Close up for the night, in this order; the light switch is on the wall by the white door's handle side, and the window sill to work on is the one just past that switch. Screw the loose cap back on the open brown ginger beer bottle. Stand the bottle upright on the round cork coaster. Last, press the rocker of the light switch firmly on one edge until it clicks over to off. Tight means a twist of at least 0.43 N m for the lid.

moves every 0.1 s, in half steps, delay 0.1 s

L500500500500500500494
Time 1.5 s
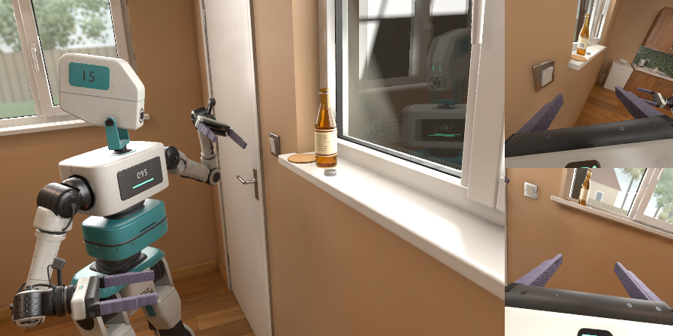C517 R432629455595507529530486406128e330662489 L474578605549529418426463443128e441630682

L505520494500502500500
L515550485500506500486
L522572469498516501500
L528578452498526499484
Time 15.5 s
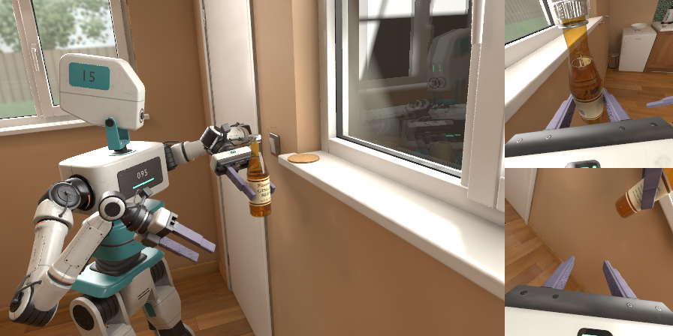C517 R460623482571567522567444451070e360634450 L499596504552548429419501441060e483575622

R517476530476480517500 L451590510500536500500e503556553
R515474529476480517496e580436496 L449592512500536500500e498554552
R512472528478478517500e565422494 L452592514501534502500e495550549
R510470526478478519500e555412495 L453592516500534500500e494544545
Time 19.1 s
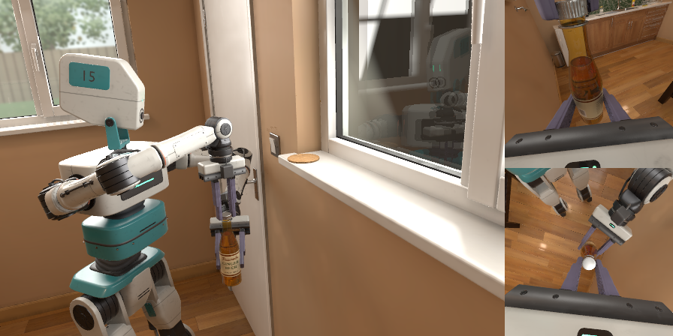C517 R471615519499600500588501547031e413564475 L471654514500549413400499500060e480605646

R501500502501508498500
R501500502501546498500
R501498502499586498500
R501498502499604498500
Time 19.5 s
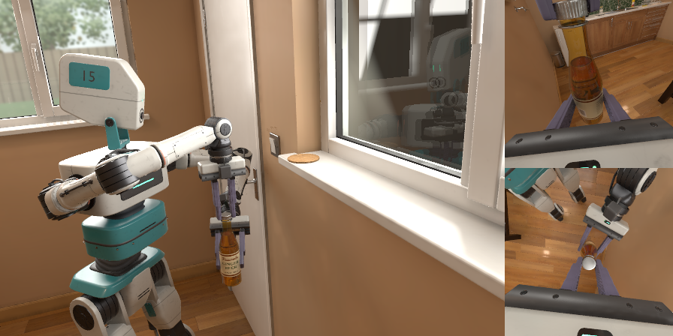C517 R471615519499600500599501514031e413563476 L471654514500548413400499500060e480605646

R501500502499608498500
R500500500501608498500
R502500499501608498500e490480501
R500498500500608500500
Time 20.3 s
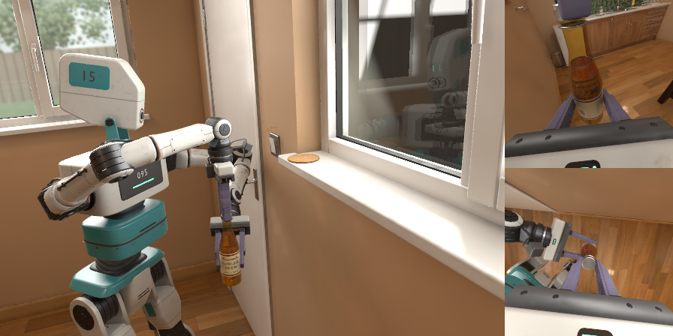C517 R471615519500600500505500400031e410556477 L471654514500549413400499500060e480605646

R502498501500608500500
R501498502500608500500
R500498500499608498500
R500498500500608500500
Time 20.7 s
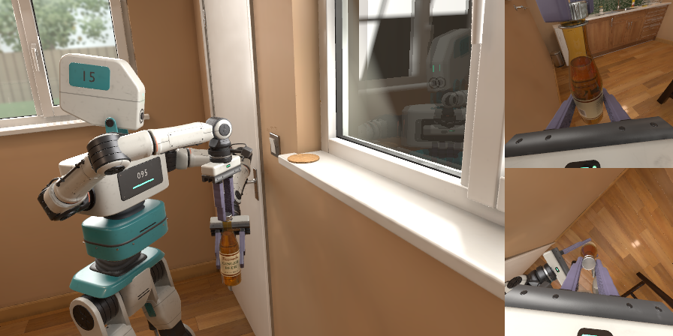C517 R471615519500600500430500429031e408551479 L471654514499549413400499500060e480604646

R500498500500608500500
R502498501499610498500
R502498501499606498500
R501498504502568499500
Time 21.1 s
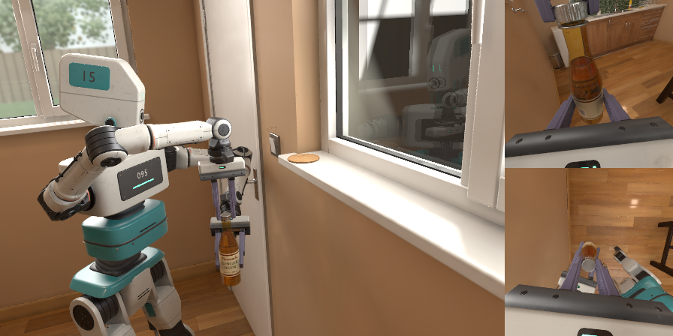C517 R471615519500600499400500491032e407548482 L470654514498548412400499502060e480604646

hold
hold
hold
R502498501499504498531
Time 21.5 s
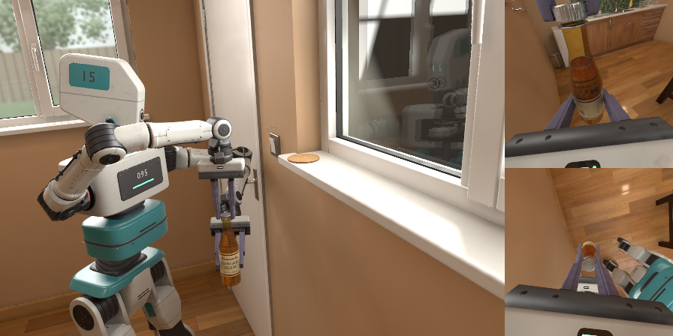C517 R471615519499600500400499509031e406546483 L470654514498548412400499502060e480604646

hold
hold
hold
R498500501
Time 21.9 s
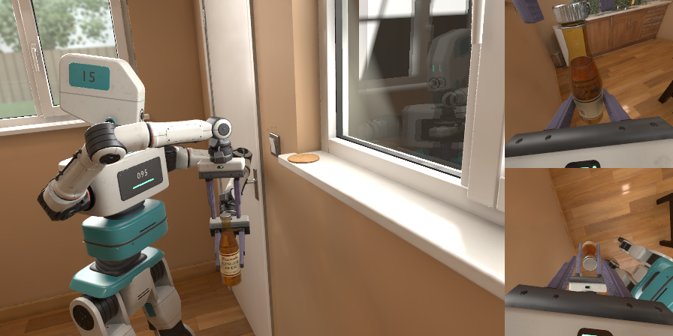C517 R472615519500600500401500510062e406546483 L471654514500549413400500500060e480605646

hold
R497494497
R490470480e483486492
R484450459500500500503e470478482 L502494501
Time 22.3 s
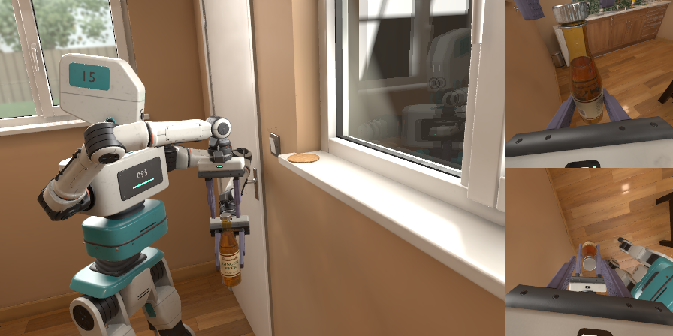C517 R471612518500600499401500511062e405545482 L471654514500549413400500500060e480605646

R475466436498500494500e455482459 L511474501498498501500
R470496419497500488504e439490441 L523452500500494500500
R475508420492500479500e428492439 L535430500500486500500
R481508428487500470500 L546414501499478498500
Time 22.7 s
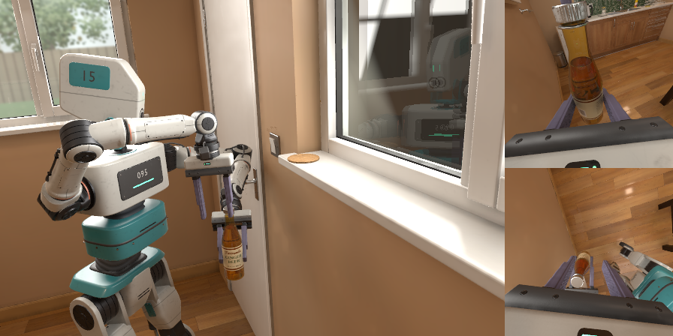C517 R466609501510599497401510510066e392542471 L476645514505549413400500494060e480600647

R484506438485500469500 L551406504499474498500
R487506441485500469500e460498478 L549404505498472501500e503464495
R490506443484502467500e427500463 L551404504498468501500e505460488
R486504444488500464503 L552404506500466500500e506458484
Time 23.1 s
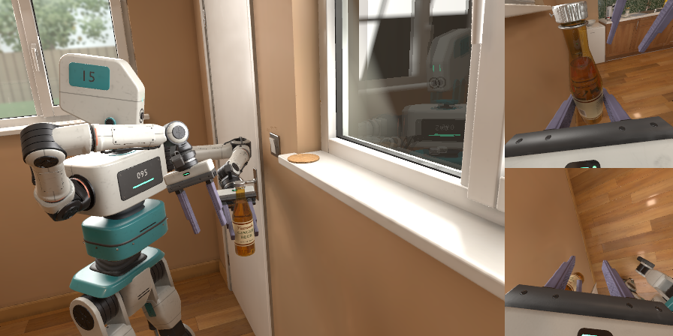C517 R463611488534593485407535508066e375541461 L487624515524549416404500472060e481592646

R483502442486500467500 L546404510499466498500e505454480
R485502440485500469504e433532457 L545404512499466498500
R485504440487500470500e436560445 L546406514498466499500
R483504440488500474500e441576446 L542408515498466501500
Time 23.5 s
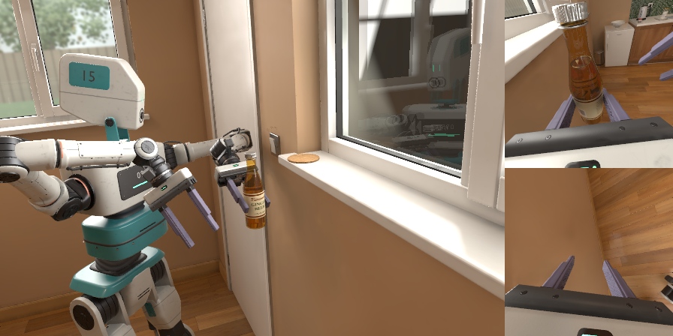C517 R459611475556579476419558503070e358549451 L498603518545549425415500448060e482582641

R489500462491500484500e464550469 L539406520500464500500
L536406525499464498500
L534406532499466498500
L531406535500466500500
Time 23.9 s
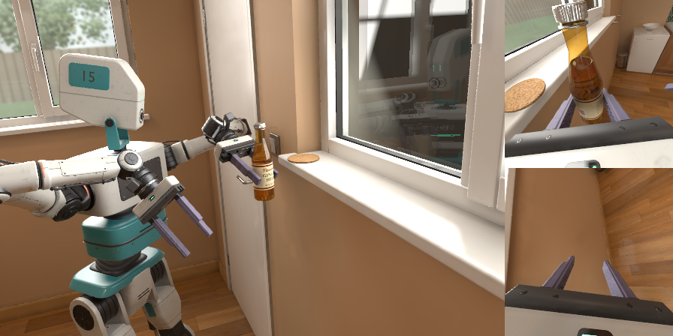C517 R458611470562574473423564501070e354556447 L505586522562549438430500429060e481572635

L528404538499466498500
R498500499 L531408541499466498500
L542412546499466498500
L555422547499468498500e481456485
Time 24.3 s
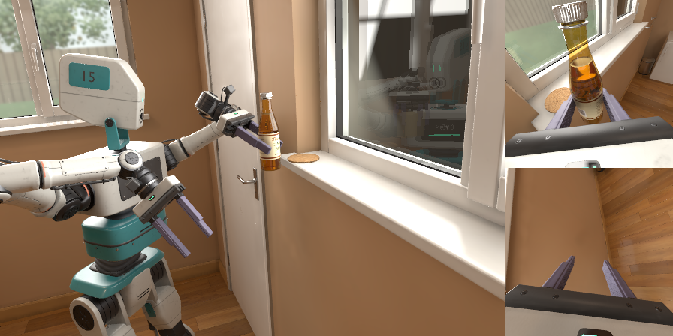C517 R458612470561574473423564501070e354556447 L512565531576549457451500413060e478560629

L572446546499470498500e487472489
L584472545499472498500e495490491
L586498540500476500500e503504495
L578514532499482498500e506512500
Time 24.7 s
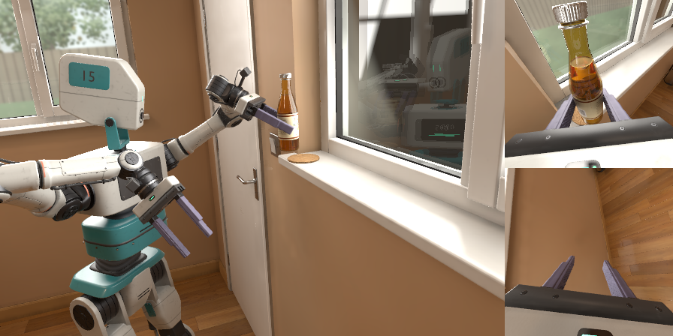C517 R458612470561574473423564501070e354555447 L532556542584549477474500404060e475554626

L547528518
L516536506499498498500
L501528502
L498516501
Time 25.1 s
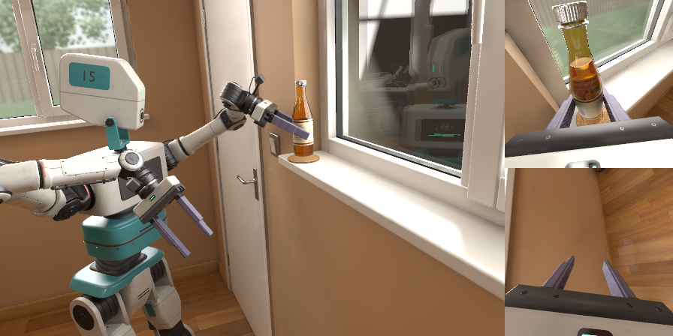C517 R458612470561574473423564501070e354556447 L538563544585548481478500402060e477558627

L498506499
hold
R500500500
hold
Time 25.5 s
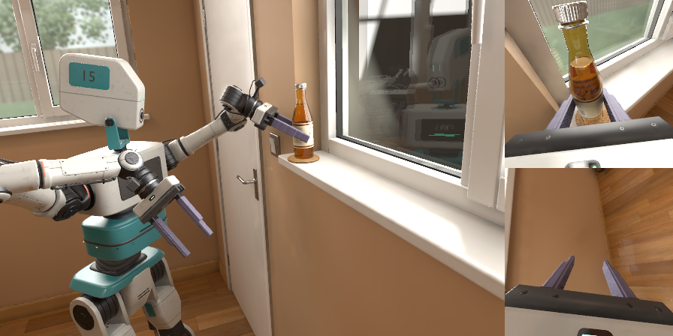C517 R458612470561574473423564501070e354556447 L538564544585548481478500402060e477559628

L498502499500500500526
hold
hold
hold
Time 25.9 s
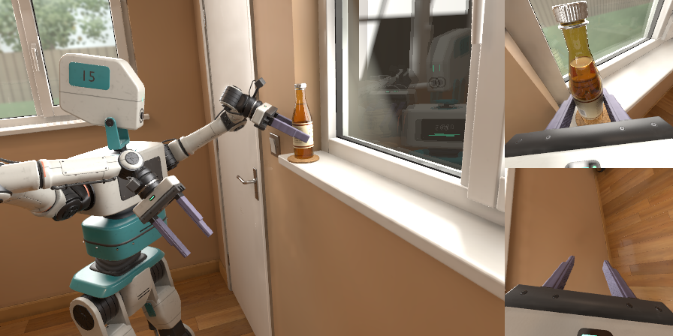C517 R458612470561574473423564501070e354556447 L538564544586548481478500402060e477559628

hold
hold
L497500503
L467498509
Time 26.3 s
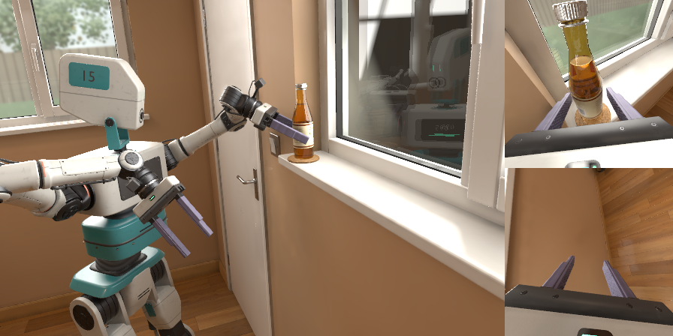C517 R458612470561574473423564501070e354556447 L538564544585548481478500402086e477559628

L434496517501500502500
L412496527502500506500
L407504539505500511488
L417518559506496515500e485484535
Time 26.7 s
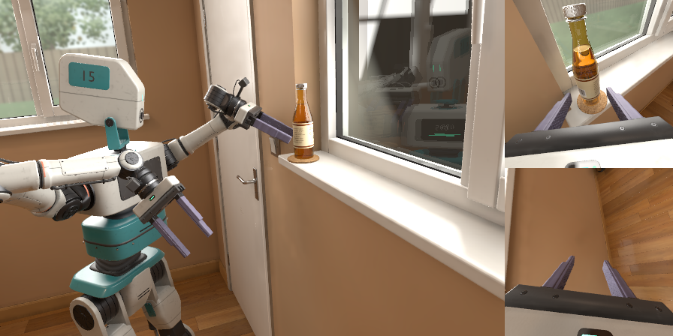C517 R458612470561574473423564501070e354556447 L520564550584551481477501403086e475556632

L433530578507492519460e476478555
L449536592506488521460e466472570
L462540600504482520460e460474576
L470538604503478518463e457480575
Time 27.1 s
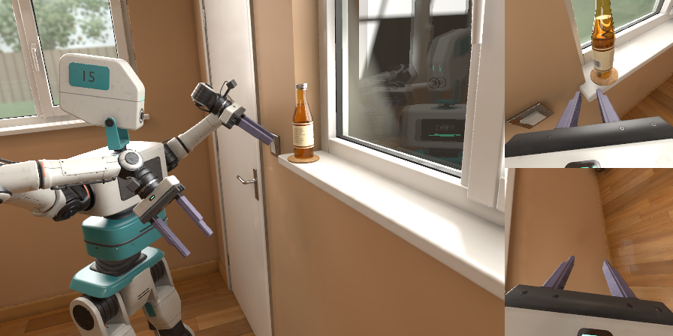C517 R458611470561574473423564501070e354556447 L508571570578562490486502401017e469551647

L474534605501476516500e456488571
L477530607498476515500e464506571
L480528604497478511500e475526565
L485522585500486506500
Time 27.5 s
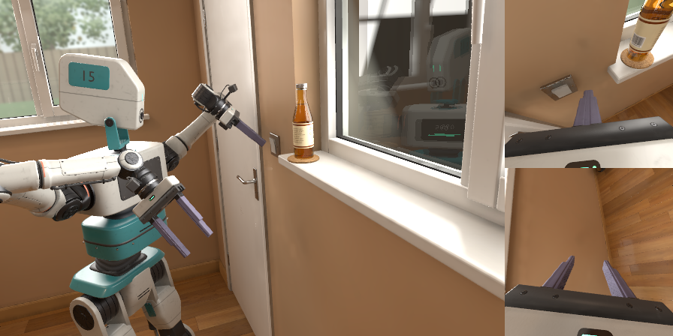C517 R458611470561574473423564501070e354556447 L503578593572570502503500400000e461553664

L489516563
L494508537
L497502518
L500500506
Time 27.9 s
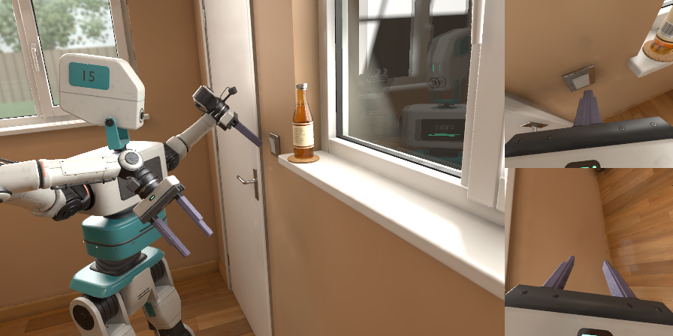C517 R458611470561574473423564501070e354556447 L502581603571571504505500400000e459558670

hold
hold
L518500505
L534500509
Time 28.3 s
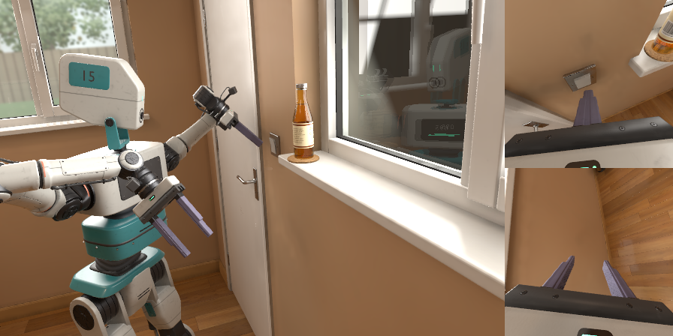C517 R458611470561574473423564501070e354556447 L503581604571571504505500400000e458559671

L536500510
L530498510
L521498507
L516500506
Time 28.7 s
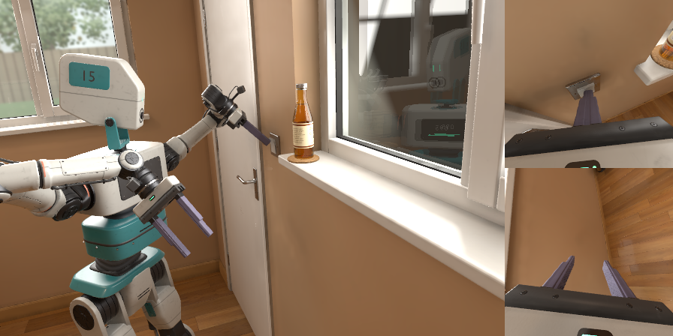C517 R458611470561574473423564501070e354556447 L509580605570571504505500400000e459561672

L518500505
L520502505
L516502504
hold
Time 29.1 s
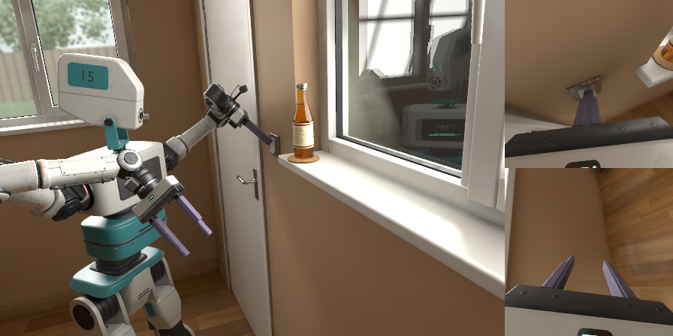C517 R457611470562574473423564501070e354556447 L511580606570571504505501400000e459562672

hold
L493500498
L469496488499498498540
L442492479499500498540
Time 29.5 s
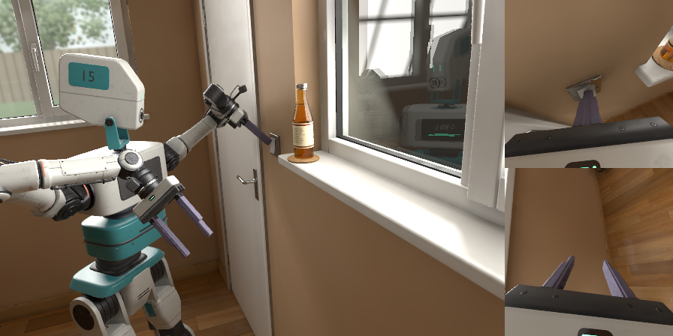C517 R458612470561574473423564501070e354556447 L509580605570571504506500400000e459562672

L427488477499500498540e492468486
L434492481500500500540e490466486
L452496485501500502540
L472498489501500502540
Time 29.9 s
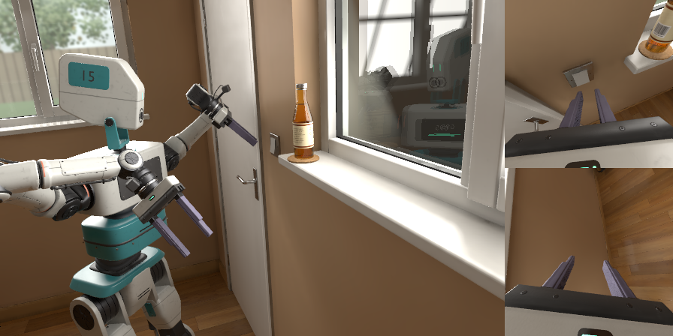C517 R458611470561574473423564501070e354555447 L495578601571570504506500400041e458556669

L486498496
hold
hold
L500500500
